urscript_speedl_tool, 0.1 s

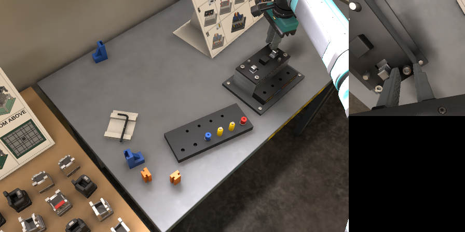R 319 726 753, 0 100 0, -33 0 94, 22. Camera 823, 0 84 54, 100 0 0

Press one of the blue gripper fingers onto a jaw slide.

speedl(in_tool([0.024, -0.006, -0.068, 0.00, 0.00, 0.00]), a=5)
rq_move(205)
